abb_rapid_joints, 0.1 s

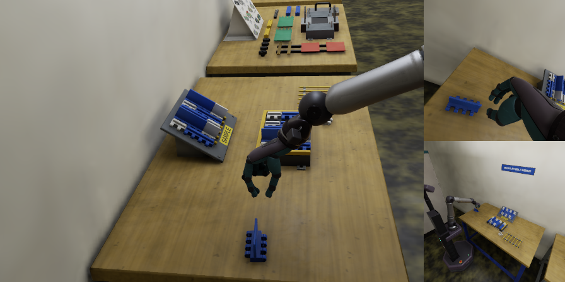R joints -11 14 -13 100 12 27 3, 586 35 121, 4 17 -99, 99 -15 1, 16, tips 15 31 125, 24 63 126, 7 62 125, -10 40 66, -21 39 60. Torso joints 531. Base. Camera 471 1023 766, 20 -87 -45, -98 -18 -8
MoveAbsJ [-11.1,14.1,-12.7,100.5,12.2,27.5,3.1], vmax, fine, tool0;
g_MoveTo 16.1;
Set_thumb [15.1,31.2,124.6];
Set_index [23.9,62.5,125.8];
Set_middle [6.7,62.1,125.1];
Set_ring [-9.7,40.2,66.0];
Set_little [-21.0,38.7,59.9];
Set_torso [530.8];
Set_base [0.0,0.0,0.0];

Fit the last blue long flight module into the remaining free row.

MoveAbsJ [-8.0,18.6,-5.2,98.5,18.7,26.2,-8.3], vmax, fine, tool0;
g_MoveTo 16.3;
Set_thumb [15.1,31.3,124.6];
Set_index [23.9,62.4,125.8];
Set_middle [6.7,62.0,125.1];
Set_ring [-9.8,40.2,65.7];
Set_little [-20.8,38.6,59.9];
Set_base [0.0,-0.1,0.0];
